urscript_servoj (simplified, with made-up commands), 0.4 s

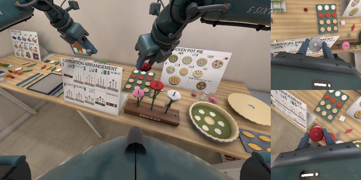R joints 118 34 -89 118 -87 76 57, 418 -36 355, 43 26 -86, 50 -86 0, 47. L joints 108 51 -87 92 -82 77 9, 557 214 355, 41 -28 -87, -57 -82 0, 46. Torso joints 454. Base. Head 0 46. Camera 110 -1 533, 70 0 -72, 0 -100 0
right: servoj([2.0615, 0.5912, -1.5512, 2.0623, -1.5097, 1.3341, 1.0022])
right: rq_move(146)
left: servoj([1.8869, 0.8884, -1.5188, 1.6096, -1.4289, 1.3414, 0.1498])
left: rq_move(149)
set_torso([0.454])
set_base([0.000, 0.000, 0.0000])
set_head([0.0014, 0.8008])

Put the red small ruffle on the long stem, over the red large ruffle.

right: servoj([2.0614, 0.5872, -1.5519, 2.0590, -1.5098, 1.3346, 1.0023])
right: rq_move(168)
left: servoj([1.8855, 0.8899, -1.5186, 1.6077, -1.4280, 1.3407, 0.1466])
left: rq_move(163)
set_base([-0.036, -0.043, -0.0211])
